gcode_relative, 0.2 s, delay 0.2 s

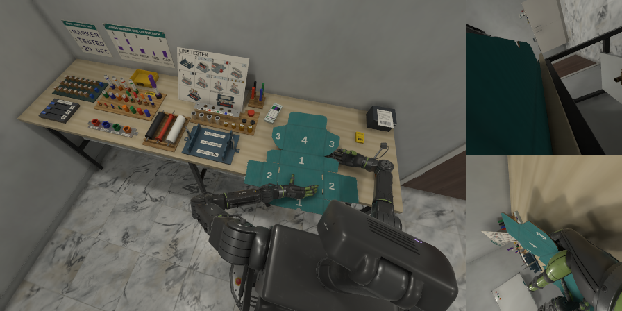R 611 -125 889, -3 95 31, 52 28 -81, 96, tips 15 -12 123, 21 106 124, 4 107 125, -12 107 122, -28 104 102. L 430 -12 806, 88 -39 -29, 38 92 -7, 96, tips 8 13 122, 17 -106 124, 4 -106 125, -13 -107 122, -28 -104 102. Base. Camera -34 202 1783, 47 15 -87, 27 -96 -2

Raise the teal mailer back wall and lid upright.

T1 G91 G1 X-15.7 Y10.9 Z2.1 A1.7 B-6.0 C4.0 S96.0
T2 G91 G1 X0.0 Y0.0 Z0.0 A0.0 B0.0 C0.0 S89.7
T2 M100 (thumb) 1.4 0.0 0.1
T2 M100 (index) 1.8 0.0 0.1
